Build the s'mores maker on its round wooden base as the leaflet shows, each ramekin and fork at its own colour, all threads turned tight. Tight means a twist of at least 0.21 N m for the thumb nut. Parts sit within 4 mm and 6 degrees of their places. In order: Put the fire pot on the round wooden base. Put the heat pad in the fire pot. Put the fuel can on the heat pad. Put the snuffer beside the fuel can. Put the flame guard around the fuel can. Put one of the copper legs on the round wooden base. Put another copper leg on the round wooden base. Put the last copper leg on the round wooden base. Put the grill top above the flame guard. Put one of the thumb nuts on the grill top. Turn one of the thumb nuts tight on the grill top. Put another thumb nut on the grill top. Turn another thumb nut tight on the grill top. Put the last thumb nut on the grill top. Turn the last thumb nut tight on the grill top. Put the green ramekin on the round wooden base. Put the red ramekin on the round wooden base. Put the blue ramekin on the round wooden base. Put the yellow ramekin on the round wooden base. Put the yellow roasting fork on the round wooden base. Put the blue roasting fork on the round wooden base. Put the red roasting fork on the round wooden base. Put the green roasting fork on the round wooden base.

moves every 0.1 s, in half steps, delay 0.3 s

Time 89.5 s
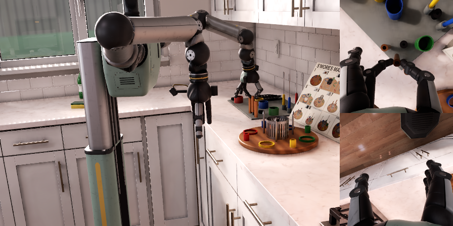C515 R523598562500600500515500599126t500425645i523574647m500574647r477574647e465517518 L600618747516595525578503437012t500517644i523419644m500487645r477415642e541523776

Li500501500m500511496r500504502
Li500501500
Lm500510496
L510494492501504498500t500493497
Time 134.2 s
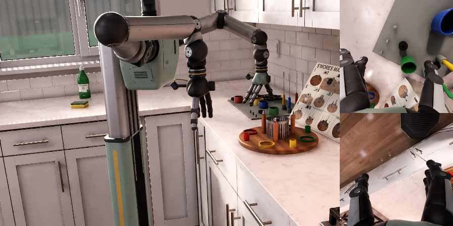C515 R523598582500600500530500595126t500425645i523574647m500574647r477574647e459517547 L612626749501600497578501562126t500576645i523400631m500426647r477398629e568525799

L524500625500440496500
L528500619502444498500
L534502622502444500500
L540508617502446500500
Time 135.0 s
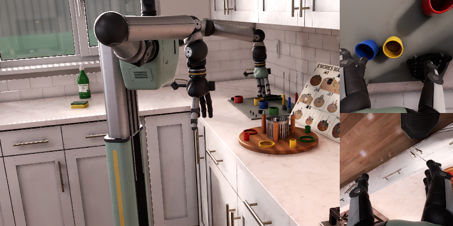C515 R523598582500600500530500595126t500425645i523574647m500574647r477574647e460517548 L625628803506600498502501600126t500576645i523400631m500426647r477398629e551535816

L536502558500478504500
L528498543502482504500
L516496522502490502500
L505496507
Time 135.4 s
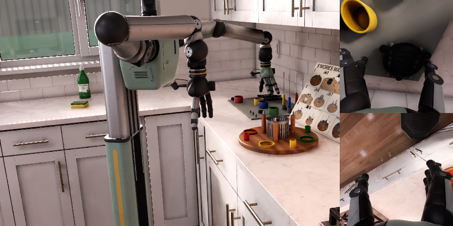C515 R523598582500600500530500595126t500425645i523574647m500574647r477574647e460517548 L635632822502600498476502597126t500576645i523400631m500426647r477398629e563537806

hold
hold
hold
hold
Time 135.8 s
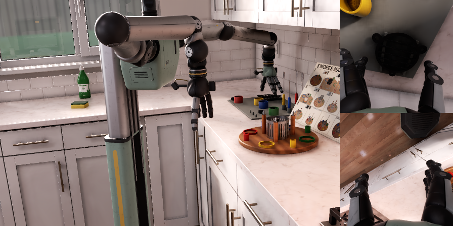C515 R523598582500600500530500595126t500425645i523574647m500574647r477574647e460517548 L639632826500600499470501595126t500576645i523400631m500426647r477398629e573540796

L496498496
L495498493
hold
L496496500500498500500
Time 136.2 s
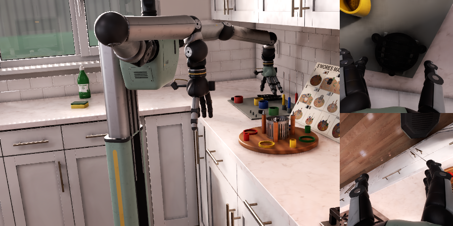C515 R523598582500600500530500595126t500425645i523574647m500574647r477574647e460517548 L639632826500600499470501595126t500576645i523399631m500426647r477398629e572540796

hold
hold
L496514502
L494530503
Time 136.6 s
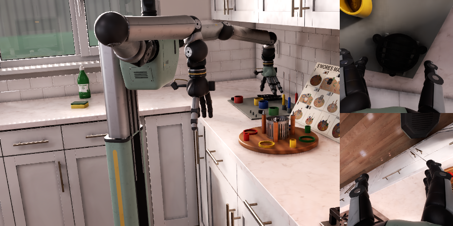C515 R523598582500600500530500595126t500425645i523574647m500574647r477574647e460517548 L639631826500600499470501595126t500576645i523399631m500426647r477398629e572540796

L496534502
L498528500
L498514500
L496502498
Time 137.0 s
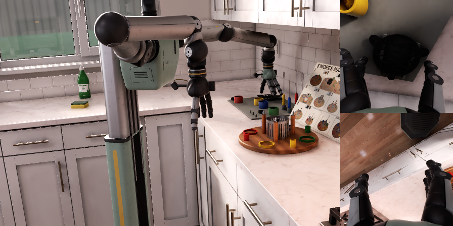C515 R523598582500600500530500595126t500425645i523574647m500574647r477574647e460517548 L638636826500600499470501595126t500576645i523399631m500426647r477398629e573542796

hold
hold
hold
hold
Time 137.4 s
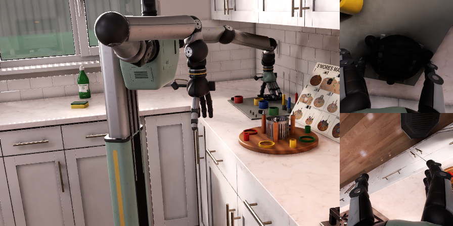C515 R523598582500600500530500595126t500425645i523574647m500574647r477574647e460517548 L638639826500600499470501595126t500576645i523399631m500426647r477398629e573545795

Lt500496500i500498498m500503500
Lt500493500m500507500
Lt500490500m500510500
Lm500505500
Lt500497501i500499499m500505502r500501501
Lt500493503i500501501m500514504r500503503
Lt500488503i500504504m500523504r500507506
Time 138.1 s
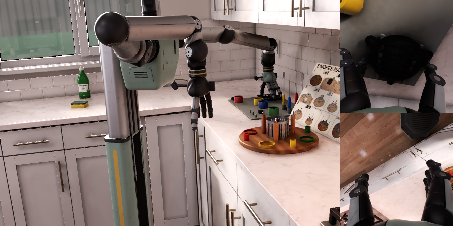C515 R523598582500600500530500595126t500425645i523574647m500574647r477574647e460517548 L638639826500600499470501595118t500569645i523400631m500433647r477398629e573545795

L496498500i500506505m500521503r500508506
Lt500486502i500507505m500521502r500507506
Li500506505r500506505
Li500505503r500507504
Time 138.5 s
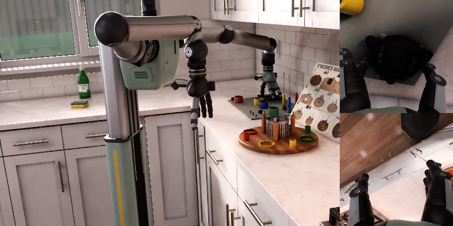C515 R523598582500600500530500595126t500425645i523574647m500574647r477574647e460517548 L638639826500600499470501595114t500567646i523402633m500436648r477400632e573545795

Li500505503r500505503
Li500505503r500502501
L496494498i500506503
L496486498
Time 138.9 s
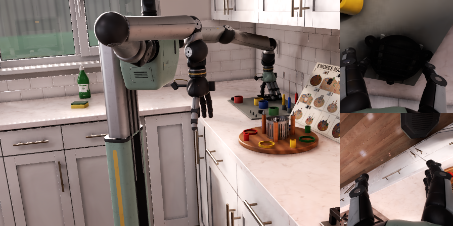C515 R523598582500600500530500595126t500425645i523574647m500574647r477574647e460517548 L638639826500600499470501595113t500566646i523409639m500436648r477409639e573545795

L498478500i500504502
L498476500i500505502
L496482498
L496490498
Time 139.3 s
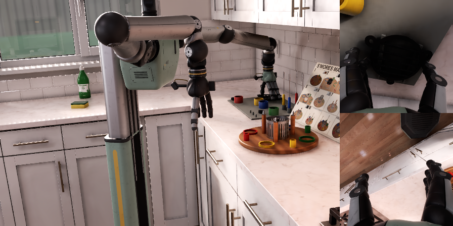C515 R523598582500600500530500595126t500425645i523574647m500574647r477574647e460517548 L638638826500600499470501595113t500566646i523416642m500436648r477416643e573544795

hold
hold
hold
L480484484494496501500
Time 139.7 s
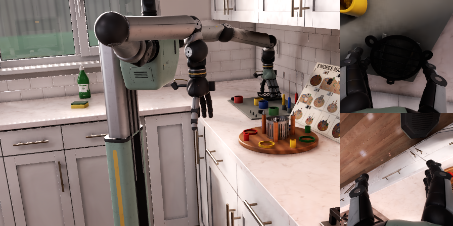C515 R523598582500600500530500595126t500425645i523574647m500574647r477574647e460517548 L638635826500600499470501595113t500567645i523421644m500436648r477416643e573543796

L461474466490494501500
L447474446488492501500
L439480427488492501500
L439482409492494501500
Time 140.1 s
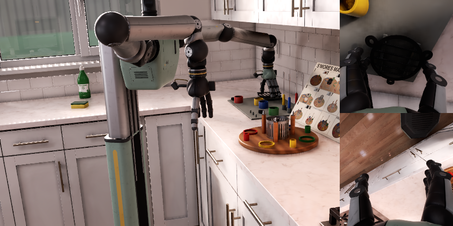C515 R524598582500600500530500595126t500425645i523574647m500574647r477574647e460517548 L637634825500600497469502595113t500567646i523421644m500436648r477416643e571541797

L444482396496498502500
L449484386
L454486381
Re502500500 L456486377502502500500e500492500
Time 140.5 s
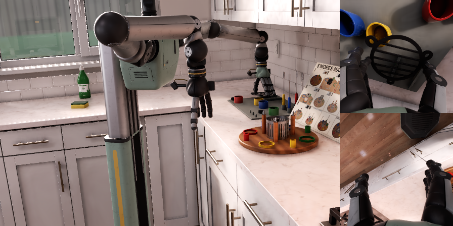C515 R523598582500600500530500595126t500425645i523574647m500574647r477574647e460517548 L625630810500600490463509593113t500567645i523421644m500436648r477416643e555538813

L460486375504504500500e517486490
L466484374e532486477
L472486377502502500500
L476484375504504500500
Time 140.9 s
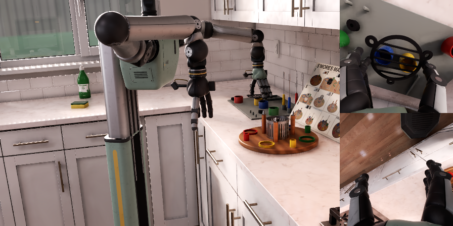C515 R523598582500600500530500595126t500425645i523574647m500574647r477574647e460517548 L615628785500600491464508593113t500567645i523421644m500436648r477416643e550538817

L478484375504504500500e564474442
L484478376502502500500e567466430
L486474376502500500500e566454420
L488476378502500500500e566456406
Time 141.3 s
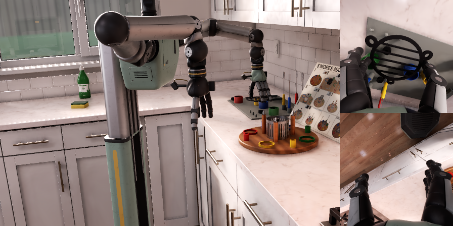C515 R523598582500600500530500595126t500425645i523574647m500574647r477574647e460517547 L609625757500600494466505594113t500567645i523421644m500436648r477416643e559535810

L492474379502500500500e560464402
L496472379e551458395
L498472377500500500500e544458388
L498472379e538474387
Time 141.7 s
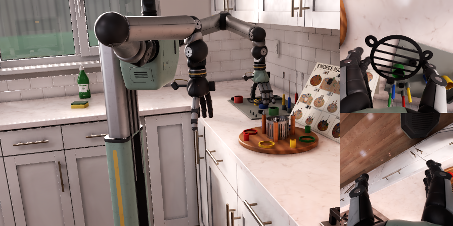C515 R523599582500600500530500595126t500425645i523574647m500574647r477574647e460517548 L607620729500600497467503594113t500567645i523421644m500436648r477416643e573526793

L498472379500500498500e529484388
L500476377e522486382
L500480381e514492385
L498482379500498500500e502482378
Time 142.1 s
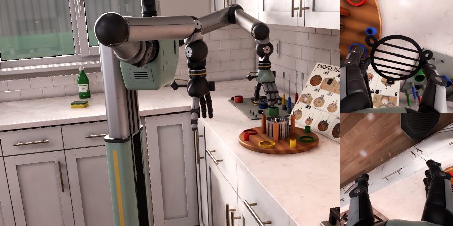C515 R523598582500600500530500595126t500425645i523574647m500574647r477574647e460517548 L606615702500600498466501594113t500567645i523421644m500436648r477416643e583518769

L499486387e492482381
L499488391e487494386
L498492403e484504398
L500494418
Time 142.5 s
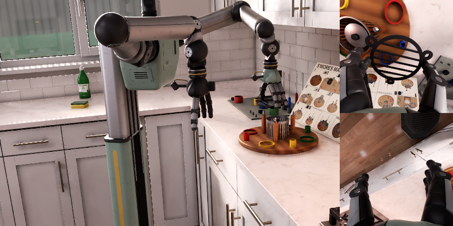C515 R523599582500600500530500595126t500425645i523574647m500574647r477574647e460517548 L606611675500600499465501594113t500567645i523421644m500436648r477416643e586515743

L500498438498498498500
L499504466
L499510494
L499510506500500500500
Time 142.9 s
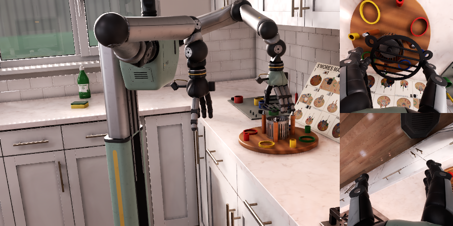C515 R523599581500600500530500595126t500425645i523574647m500574647r477574647e460517548 L606609652500600500465500594113t500567645i523421644m500436648r477416643e582514720

L497506506
hold
hold
hold
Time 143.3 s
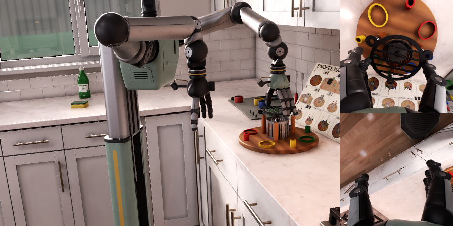C515 R523599582500600500530500595126t500425645i523574647m500574647r477574647e460517548 L607611648500600500464500593113t500567645i523421644m500436648r477416643e581516715

hold
hold
hold
L500498504
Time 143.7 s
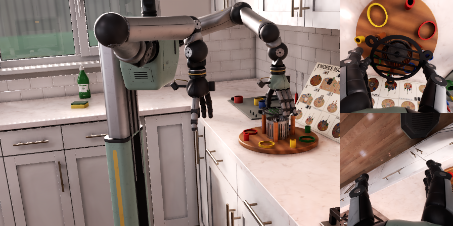C515 R523599582500600500530500595126t500425645i523574647m500574647r477574647e460517548 L606611648500600500464500593113t500567645i523421644m500436648r477416643e581517715

L499498508
hold
hold
hold
L498500504498500498500
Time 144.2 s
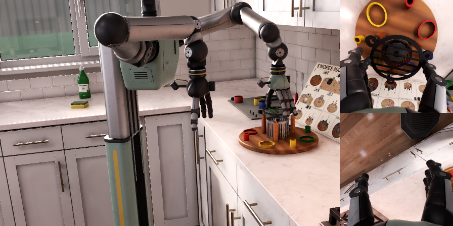C515 R523599582500600500530500595126t500425645i523574647m500574647r477574647e460517548 L607612648500600500464500593113t500567645i523421644m500436648r477416643e582517715

L498504504
L498502504498500500500
hold
hold
L498502502
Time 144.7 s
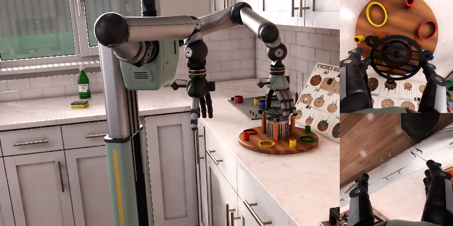C515 R523599582500600500530500595126t500425645i523574647m500574647r477574647e460517548 L606612648501600499464501593113t500567645i523421644m500436648r477416643e582517716

L498506502
L500506502
L500506504
L498504504
